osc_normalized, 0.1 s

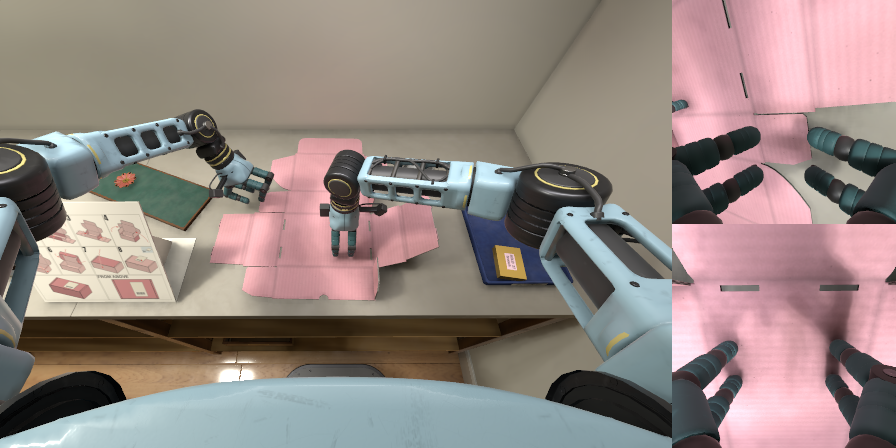R 457 -18 16, 0 0 -100, -100 2 0, 81, tips 19 -49 131, 19 49 131, -19 49 131, -19 -49 131. L 554 199 42, -9 -40 -91, 19 89 -41, 34, tips 19 25 110, 19 -25 110, -19 -25 109, -19 25 109. Base. Head 0 58. Camera 123 1 605, 53 0 -85, 0 -100 0

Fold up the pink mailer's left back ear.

[0.000, 0.000, 0.000, 0.000, 0.000, 0.000, -0.46, 0.000, 0.000, 0.000, 0.000, 0.000, 0.000, 0.000, 0.000, 0.000, 0.000, 0.000, 0.000, 0.002, -0.005, -0.058, 0.000, 0.000, 0.000, 0.40, 0.000, 0.000, 0.000, 0.000, 0.000, 0.000, 0.000, 0.000, 0.000, 0.000, 0.000, 0.000, 0.000, 0.000, 0.000, 0.000, 0.000]
